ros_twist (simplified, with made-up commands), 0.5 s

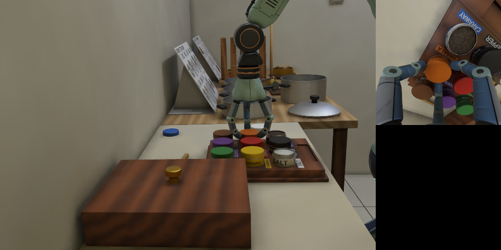R 376 60 64, 0 0 -100, -17 98 0, 54, tips 0 -36 145, 30 18 146, -29 18 146. Base. Camera 300 1046 367, 23 -93 -27, -97 -23 -6

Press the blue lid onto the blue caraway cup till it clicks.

twist: {linear: {x: 0.031, y: -0.021, z: 0.045}, angular: {x: 0.00, y: 0.00, z: 0.04}}
gripper: {position: 0.069}
thumb: {thumb_x: 0.000, thumb_y: -0.012, thumb_z: 0.002}
index: {index_x: 0.012, index_y: 0.006, index_z: 0.002}
middle: {middle_x: -0.017, middle_y: 0.007, middle_z: 0.002}
cmd_vel: {linear: {x: 0.000, y: 0.000}, angular: {z: 0.000}}
